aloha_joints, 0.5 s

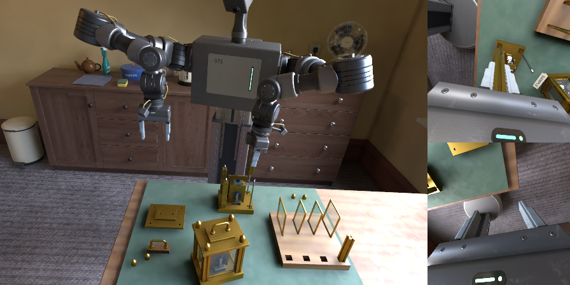R joints 117 36 -114 135 -70 11 -6, 399 -239 238, 0 0 -100, 20 -98 0, 80. L joints 108 22 -111 134 -65 0 122, 381 135 188, 1 -8 -100, 98 21 -1, 18. Torso joints 752. Base. Camera 1280 122 765, -86 -13 -50, -19 98 7
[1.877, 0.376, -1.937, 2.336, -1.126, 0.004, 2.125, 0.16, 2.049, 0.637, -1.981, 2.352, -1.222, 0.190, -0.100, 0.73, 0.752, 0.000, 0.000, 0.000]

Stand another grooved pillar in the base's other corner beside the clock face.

[1.841, 0.370, -1.953, 2.322, -1.127, -0.034, 2.111, 0.00, 2.048, 0.636, -1.981, 2.351, -1.222, 0.190, -0.101, 0.73, 0.752, 0.000, 0.000, 0.000]
